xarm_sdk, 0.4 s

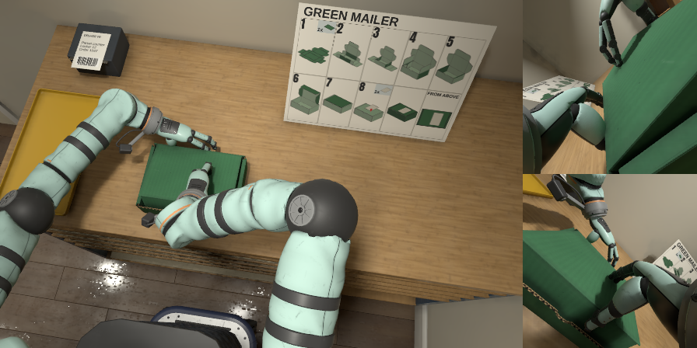R 468 -31 93, 8 0 -100, 100 -2 8, 78, tips 13 -5 105, 18 84 106, 3 86 105. L 586 17 38, -8 -35 -93, -3 94 -35, 78, tips 14 6 103, 17 -80 106, 4 -90 105. Base. Camera 214 -200 950, 34 5 -94, 14 -99 0
right.set_servo_cartesian([467.9, -31.2, 93.2, 175.1, -0.3, 88.8])
right.set_gripper_position(820)
right.move_thumb(12.6, -5.1, 104.9)
right.move_index(17.5, 84.5, 105.7)
right.move_middle(3.5, 86.0, 104.6)
left.set_servo_cartesian([585.9, 16.6, 37.7, -159.7, -4.9, 180.0])
left.set_gripper_position(824)
left.move_thumb(13.8, 6.1, 102.6)
left.move_index(17.3, -79.6, 106.0)
left.move_middle(3.7, -89.7, 105.2)
base.move(0.0, 0.0, 0.0)

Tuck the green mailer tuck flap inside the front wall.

right.set_servo_cartesian([466.4, -31.1, 85.0, 182.5, -0.4, 88.7])
right.set_gripper_position(700)
right.move_thumb(12.7, 2.5, 106.5)
right.move_index(18.2, 82.1, 106.3)
right.move_middle(3.4, 81.8, 105.6)
left.set_servo_cartesian([586.3, 16.3, 37.6, -159.7, -4.7, 180.0])
left.set_gripper_position(823)
left.move_thumb(15.3, 6.2, 102.6)
left.move_index(18.4, -78.4, 107.0)
left.move_middle(3.2, -89.4, 105.3)
